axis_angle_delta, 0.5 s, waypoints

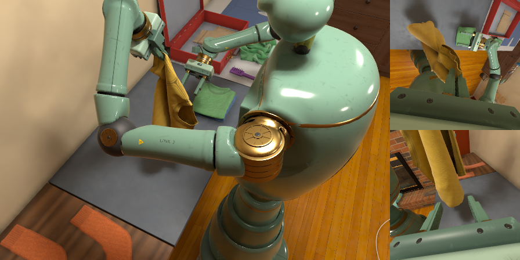R 398 -157 1039, 2 93 -36, 100 -2 0, 56. L 391 25 1331, -17 -47 -87, -2 -88 48, 3. Base. Camera 0 624 1862, 27 -57 -78, -90 -44 1

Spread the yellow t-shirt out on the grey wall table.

right position: -0.1 0.2 -0.7; rotation: -0.81 -0.38 -0.45 0.1
left position: 0.0 0.0 0.0; rotation: 0.10 -0.53 -0.84 6.6; gripper: 0.6
base: 0.0 0.0 0.0
